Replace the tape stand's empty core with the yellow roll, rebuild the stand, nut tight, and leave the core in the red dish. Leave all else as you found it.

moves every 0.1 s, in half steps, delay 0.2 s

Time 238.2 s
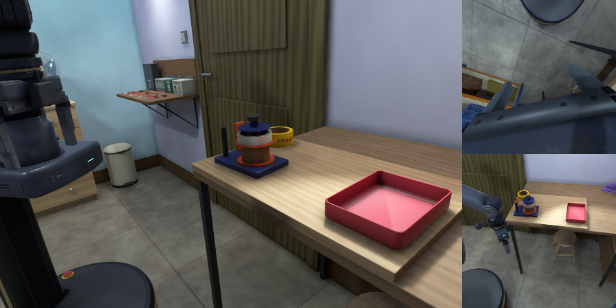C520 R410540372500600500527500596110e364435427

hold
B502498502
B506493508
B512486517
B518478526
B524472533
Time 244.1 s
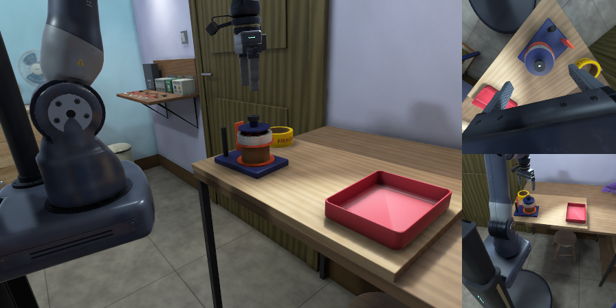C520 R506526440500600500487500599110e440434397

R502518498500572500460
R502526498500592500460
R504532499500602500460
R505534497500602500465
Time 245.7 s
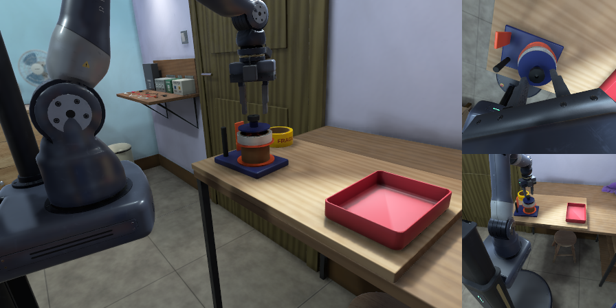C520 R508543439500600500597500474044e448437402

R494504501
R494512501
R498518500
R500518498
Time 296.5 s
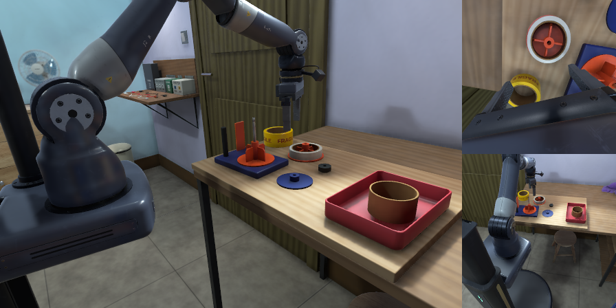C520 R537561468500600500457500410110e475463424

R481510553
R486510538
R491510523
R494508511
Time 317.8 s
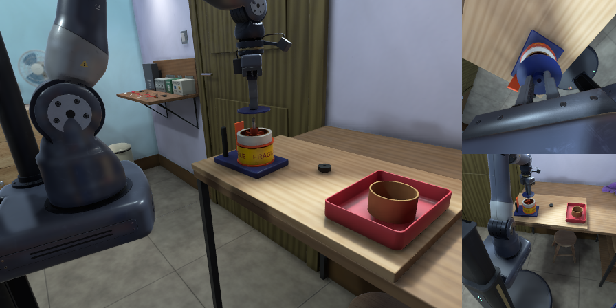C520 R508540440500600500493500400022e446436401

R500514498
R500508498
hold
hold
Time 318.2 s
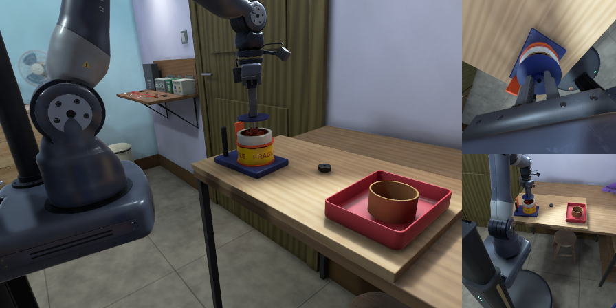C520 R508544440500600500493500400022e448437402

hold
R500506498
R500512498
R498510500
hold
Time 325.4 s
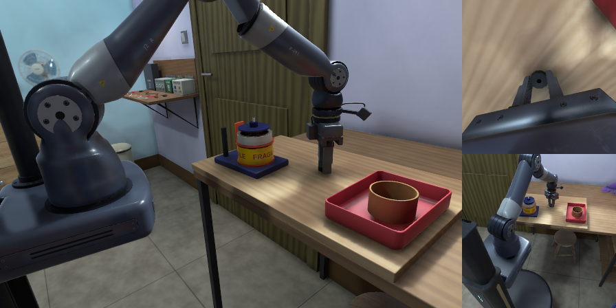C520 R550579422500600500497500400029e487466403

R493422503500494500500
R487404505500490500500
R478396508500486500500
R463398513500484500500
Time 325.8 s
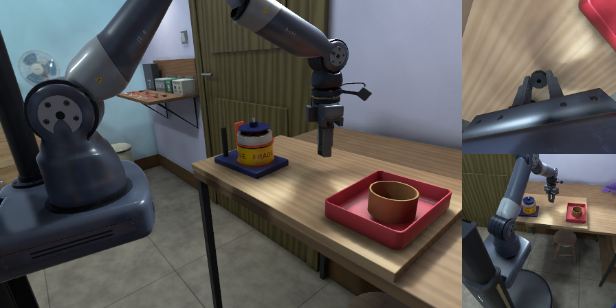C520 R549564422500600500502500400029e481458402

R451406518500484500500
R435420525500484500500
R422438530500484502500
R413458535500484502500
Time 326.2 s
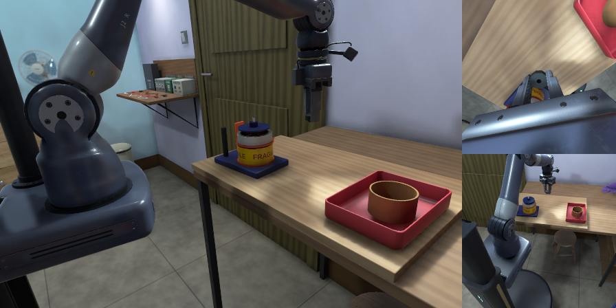C520 R538543427501600500514500401029e466446401

R408474538502484500500
R415490535502486500500
R424500529500486502500
R438508524500484502500
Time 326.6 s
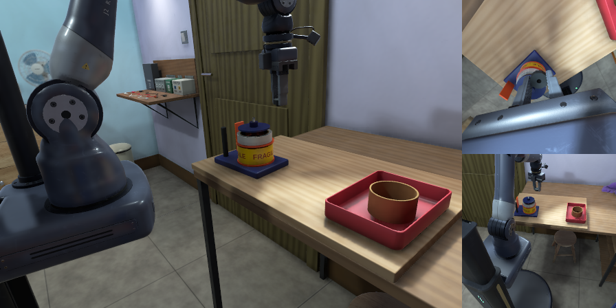C520 R522537434501600500524500403029e455440401

R451512518500484500500
R467518513500488500500
R480524508502492500500
R491526502
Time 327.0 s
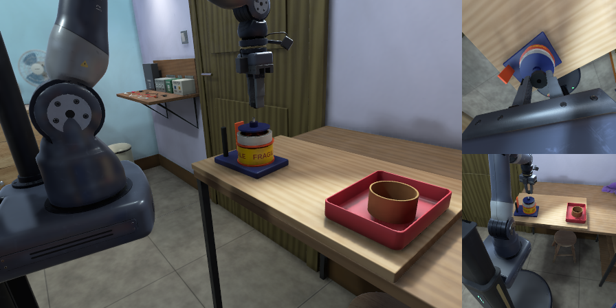C520 R509539439500600500535499406029e447437401

R498524500
R500520498500500500500
R500514498
hold
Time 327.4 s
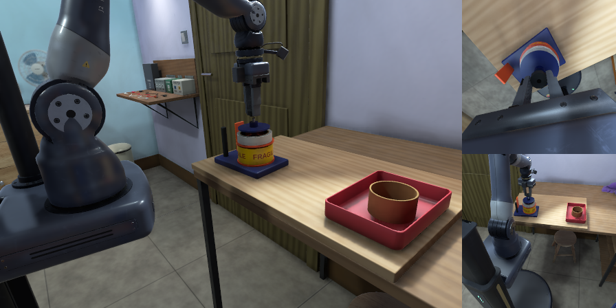C520 R507545440500600500538500407029e448437402

R498502498
R498500498
hold
hold
hold
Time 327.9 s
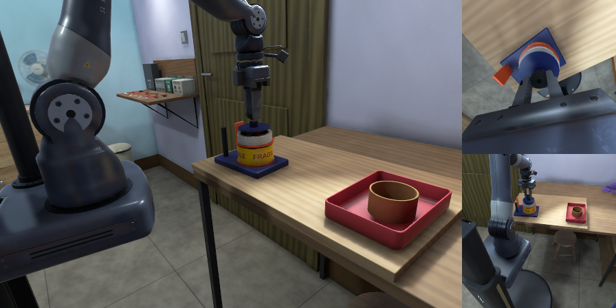C520 R507546440500600500538500407029e449438403

R498504500
R498508500
R498506500
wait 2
R498504500500544500500
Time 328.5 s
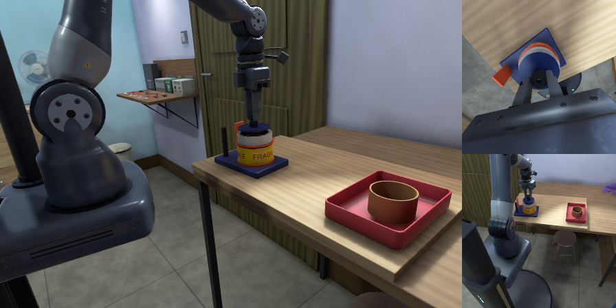C520 R507547440500600500538500407029e449438403

R498504500500588500500
R498504500500602500500
R498502500500604500500
R498502500500606500500
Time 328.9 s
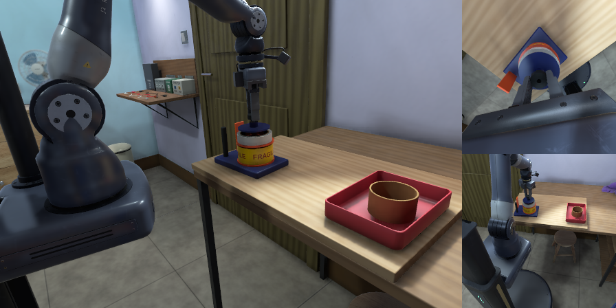C520 R507547440500600500506500400029e449438403

R498502500500606500500
R498502500500606500500
R498502500500604502500
R498502500502606502500
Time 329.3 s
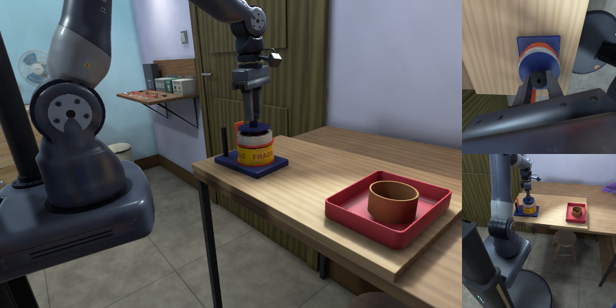C520 R507547440500600500433500425029e449438403

R498502500502604500500
R498502500500604500500
R498502500502606502500
R498502500502606500500
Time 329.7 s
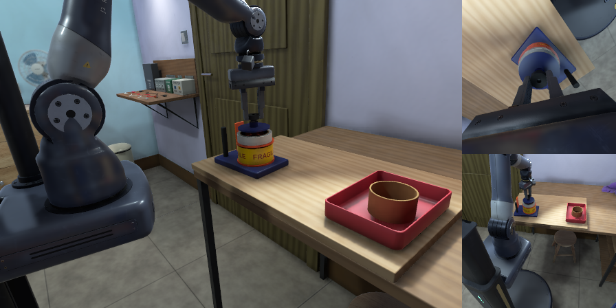C520 R507547440501600500400501494029e449438403

R498502500502606500500
R498502500502604500500
R498502500502604500500
R498502500502606500500
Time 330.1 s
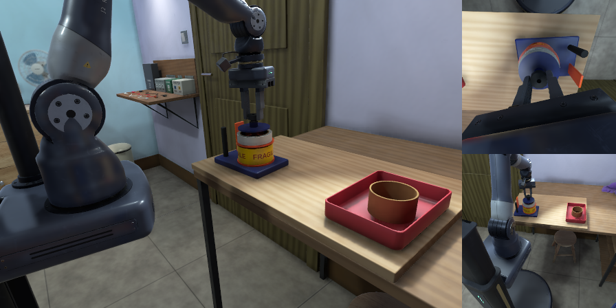C520 R507547440500600500426500567029e449438403

R498502500502606500500
R498502500502604500500
R498502500500606500500
R498502500500604500500
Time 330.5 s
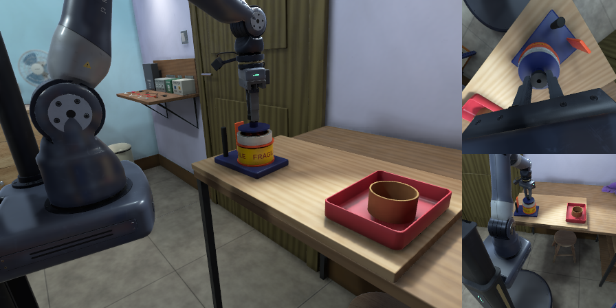C520 R507547440500600500495500600030e449438403

R498502500502604500500
R498502500502604500500
R498502500500606500500
R498502500500604500500
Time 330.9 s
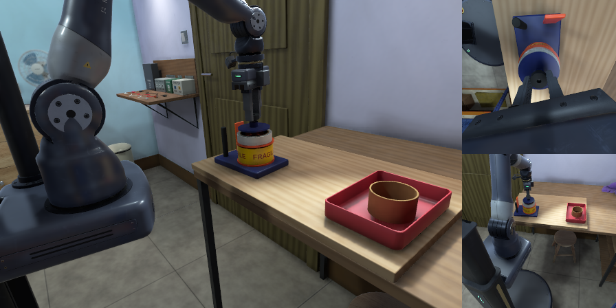C520 R507547440500600500568500574030e449438403

R498502500502606500500
R498500500500604500500
R498500500500604500500
R498500500500606500500
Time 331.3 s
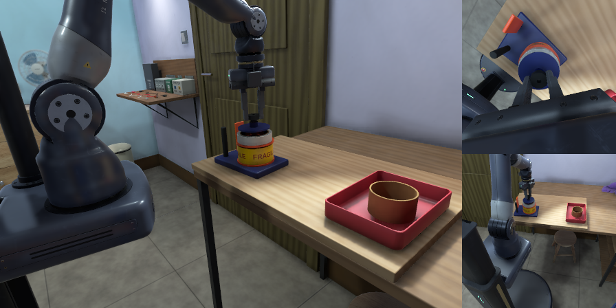C520 R507547440500600500600500503030e449438403

R498500500500596500500
R498500500500562500500
hold
hold
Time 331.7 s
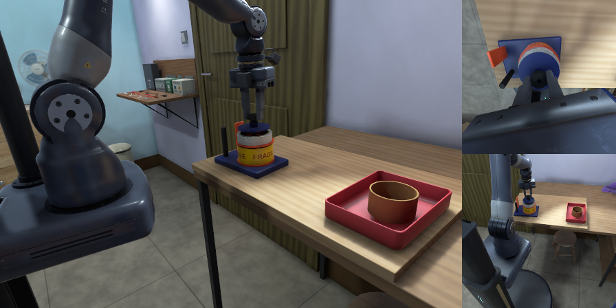C520 R507547440500600500574500433030e449438403

hold
R498500500500500500512
hold
hold
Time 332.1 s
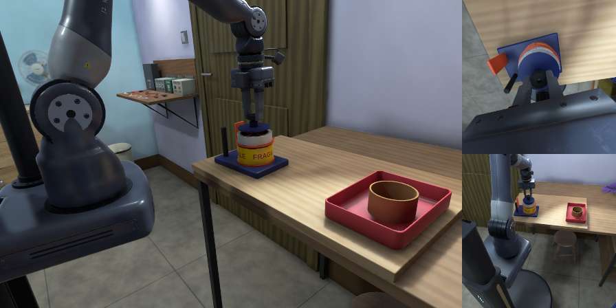C520 R507547440500600500567500426029e449438403

hold
R498498498500476500500
R498498498500434500500
R500498498502404500500
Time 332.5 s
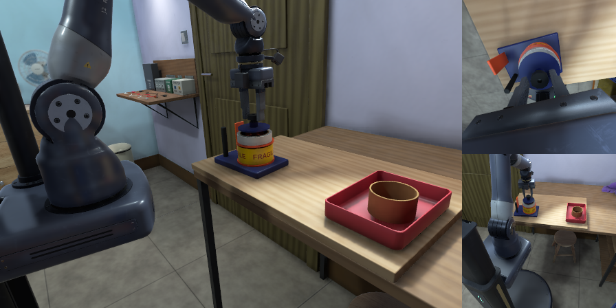C520 R507547440500600500567500426041e449438403

R500498498502394500500
R500498498500394498500
R498498498500394498500
R498498500500394500500
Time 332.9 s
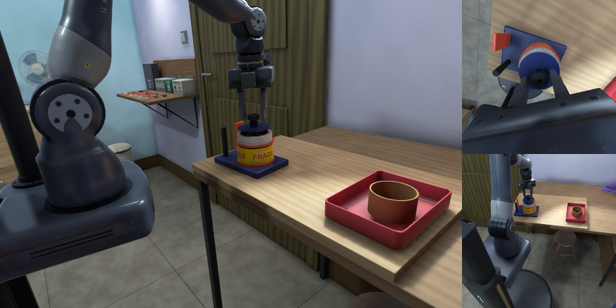C520 R507547440500600500598500480042e449438403

R500500500500394500500
R500500498500394500500
R498498498500396500500
R498498498500394500500
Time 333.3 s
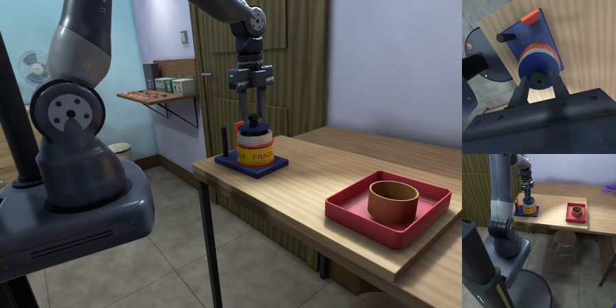C520 R507547440500600500582500558042e449438403

R498500498500394500500
R500500498500394500500
R500500500500394500500
R500498500500394500500
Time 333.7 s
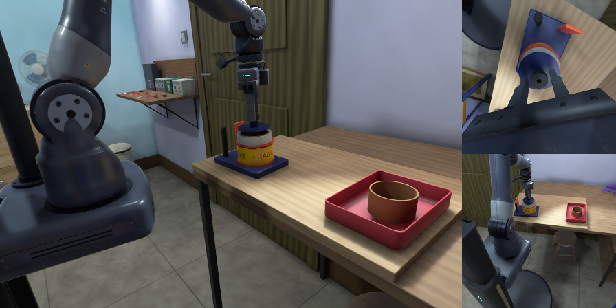C520 R507547440500600500516500599042e449438403

R498498498500394500500
R498500498500394500500
R498500498500394498500
R500498498500394498500
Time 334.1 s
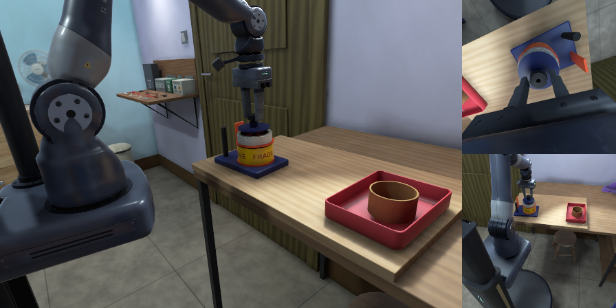C520 R507547440500600500439500580042e449438403

R500498498500394500500
R500500500500394500500
R498500500500396500500
R498498498500394500500
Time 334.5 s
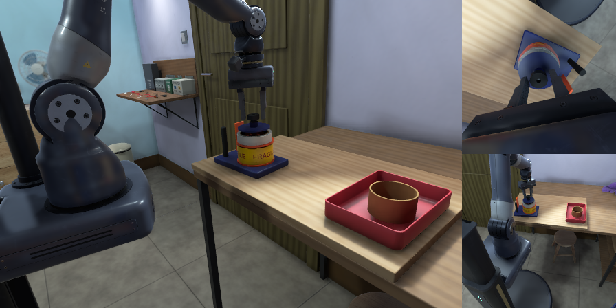C520 R507547440500600500401500510042e449438403

R500498498500394500500
R500500498500394498500
R498500498500394498500
R498498500500394500500
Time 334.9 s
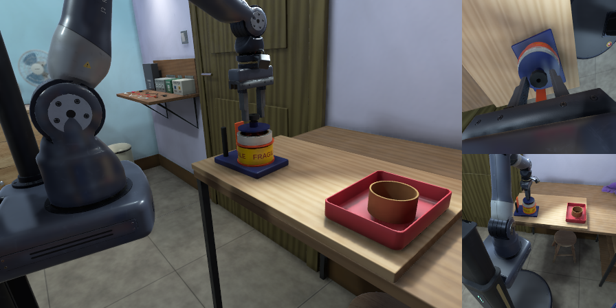C520 R507547440500600500423500436042e449438403

R500498500500394500500
R500500498500418500500
R498500498500460500500
hold
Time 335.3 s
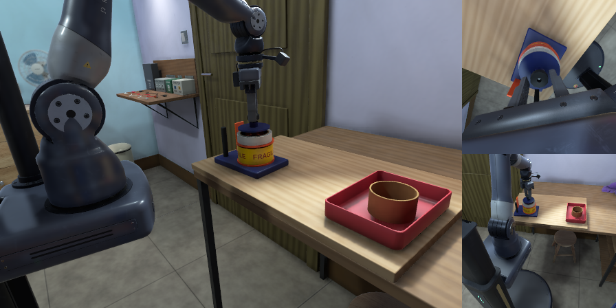C520 R507547440500600500493500400042e449438403

hold
R500498498500500500460
hold
hold
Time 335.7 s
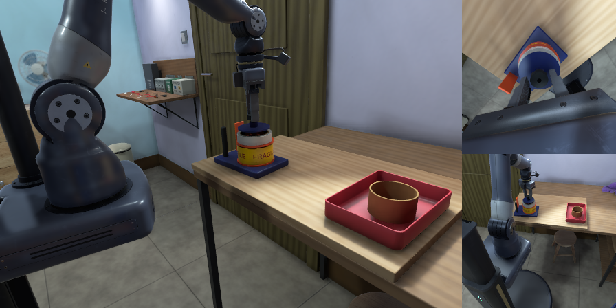C520 R507547440500600500511500401041e449438403

hold
hold
hold
R498500500500526500500
R498500500500568500500
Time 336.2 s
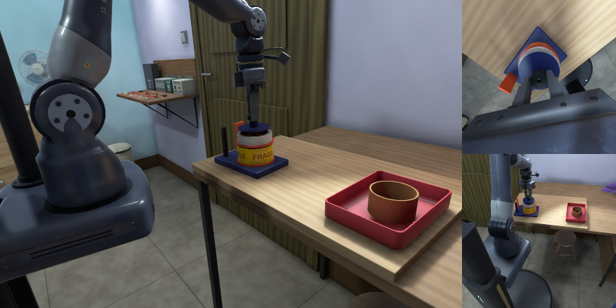C520 R507547440500600500511500401031e449438403

R498500500500596500500
R498500500500604500500
R498500500500604500500
R498500500500606500500
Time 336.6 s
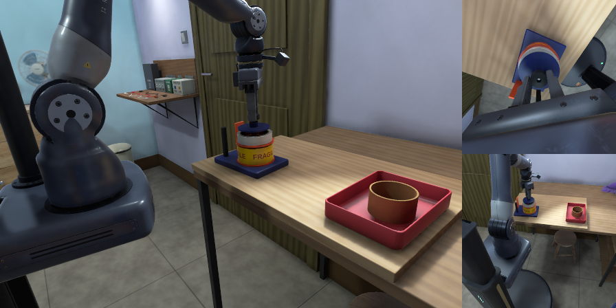C520 R507547440500600500459500409031e449438403

R498500500500606500500
R498500500500608500500
R498500500500606500500
R498500500500606500500
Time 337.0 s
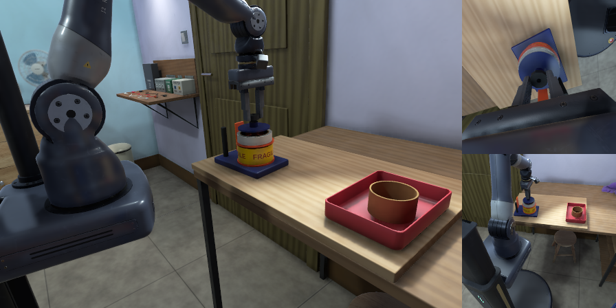C520 R507547440500600500410500457031e449438403

R498500500500606500500
R498500500500606500500
R498500500500604500500
R498500500500606500500
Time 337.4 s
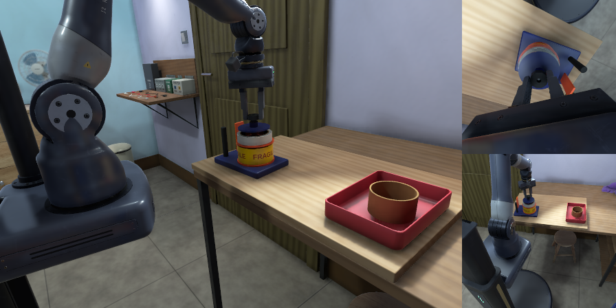C520 R507547440500600500407500537031e449438403

R498500500500608500500
R498500500500606500500
R498500500500606500500
R498500500500606500500
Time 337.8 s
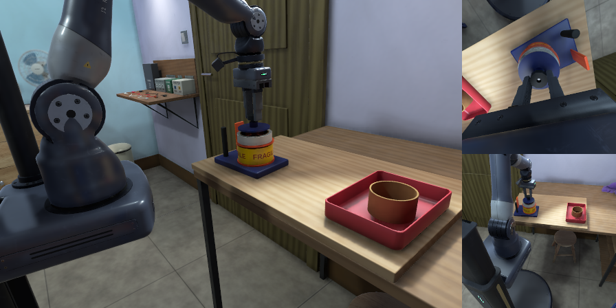C520 R507547440500600500462500592031e449438403

R498500500500606500500
R498500500500606500500
R498500500500606500500
R498500500500606500500
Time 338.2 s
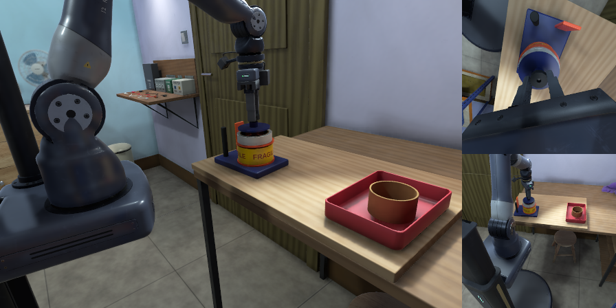C520 R507547440500600500540500591031e449438403

R498500500500604500500
R498500500500606500500
R498500500500606500500
R498500500500606500500
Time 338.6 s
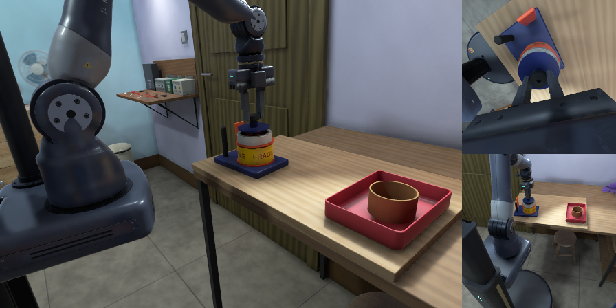C520 R507547440500600500594500534031e449438403

R498500500500606500500
R498500500500606500500
R498500500500582500500
R498500500500538500500
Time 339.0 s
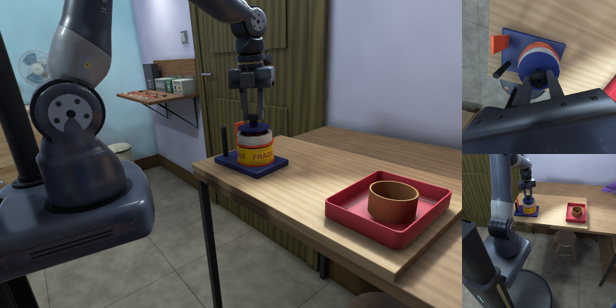C520 R507547440500600500590500456031e449438403

hold
hold
R498500500500500500510
hold
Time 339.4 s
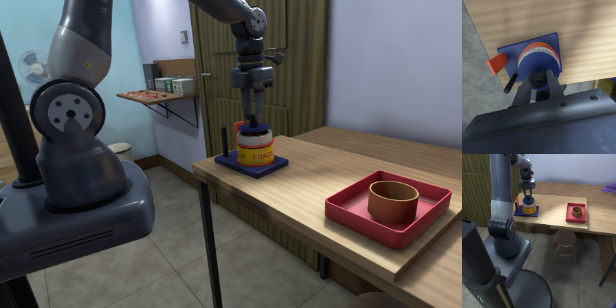C520 R507547440500600500567500426031e449438403

hold
R500498498
R500498498500492500500
R500498498500454500500
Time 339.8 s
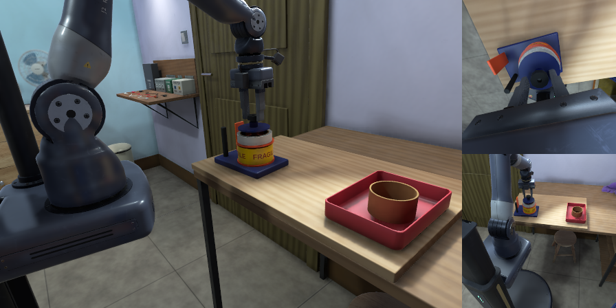C520 R507547440500600500567500426041e449438403

R498498498500414500500
R498498500502398500500
R500498500502394500500
R500498498500394498500
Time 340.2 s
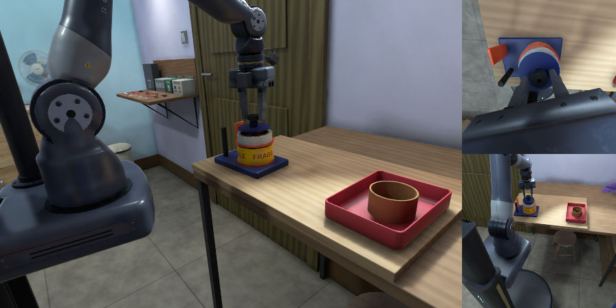C520 R507547440500600499588500452041e449438403

R498500498500396498500
R498500498500394500500
R500500498500394500500
R500498498500392500500
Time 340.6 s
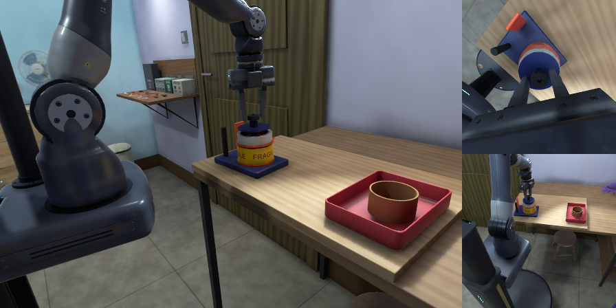C520 R507547440500600500595500530041e449438403

R498498498500394500500
R500498500500396500500
R500500500500394500500
R498500498500392500500
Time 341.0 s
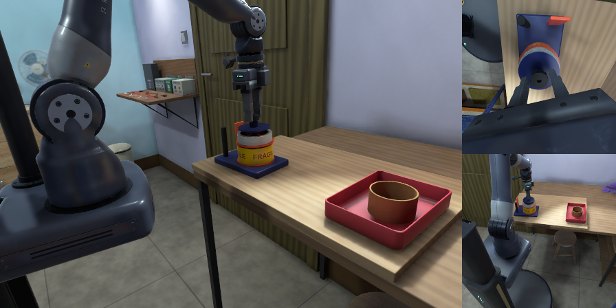C520 R507547440500600500535500594041e449438403

R498500498500394500500
R500498498500394500500
R500500500500394500500
R498500498500394500500
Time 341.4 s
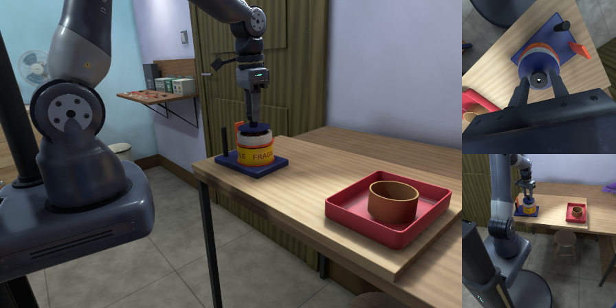C520 R507547440500600500465500594041e449438403

R498500498500396500500
R498498498500394498500
R500498500500394498500
R500498500500396500500
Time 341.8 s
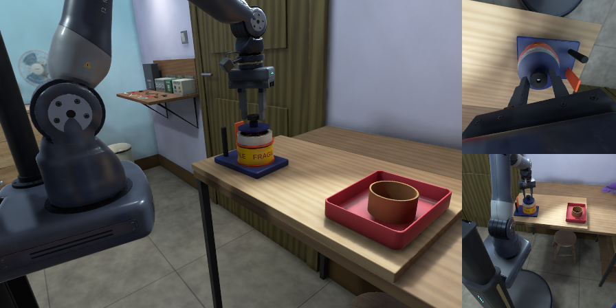C520 R507547440500600500408500540041e449438403

R500500498500394500500
R498500498500394500500
R498498498500396500500
R500498498500394500500
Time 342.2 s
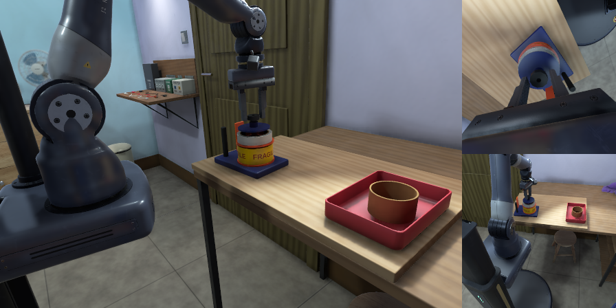C520 R507547440500600500412500452041e449438403

R500500498500394500500
R498500500500394500500
R498500500500402498500
R498498498500440498500
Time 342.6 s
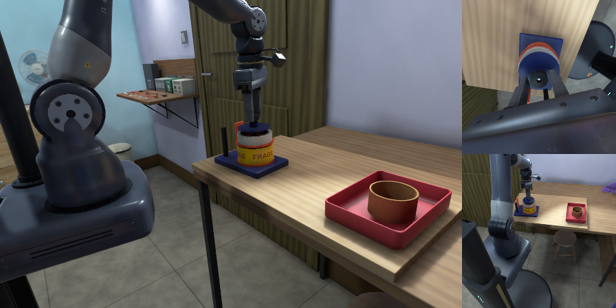C520 R507547440500600500464500407041e450438403

R500498498500480500500
hold
R500500498500500500460
hold
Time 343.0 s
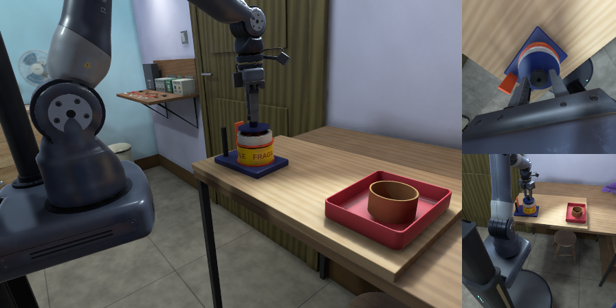C520 R507547440500600500511500401041e449438403

hold
hold
R498498500500508500500
R498498500500544500500
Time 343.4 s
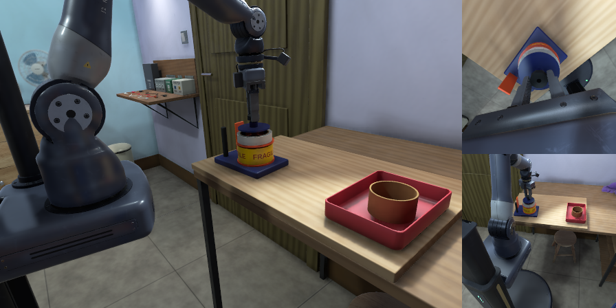C520 R507547440500600500511500401032e449438403

R498498500502584500500
R498498500502604500500
R498498500500606500500
R498498500502606500500
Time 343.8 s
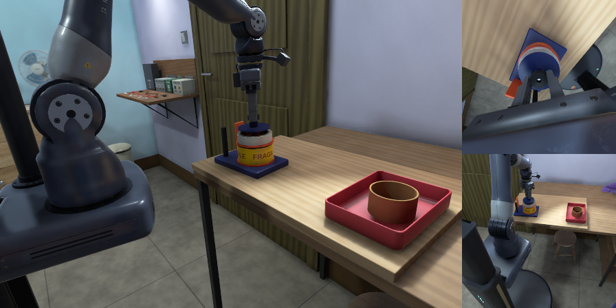C520 R507547440500600500468500405032e449438403

R498498500502606500500
R498498500500606500500
R498498500500604500500
R498498500502606500500
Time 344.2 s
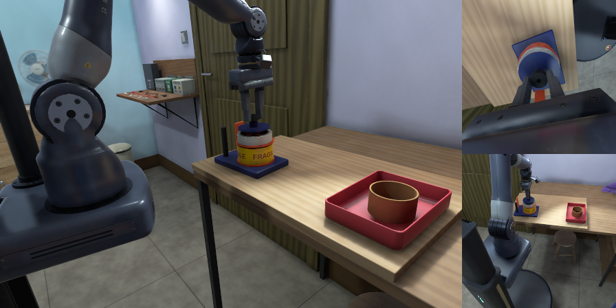C520 R507547440500600500414500449032e449438403

R498498500500606500500
R498498500500606500500
R498498500500606500500
R498498500500606500500
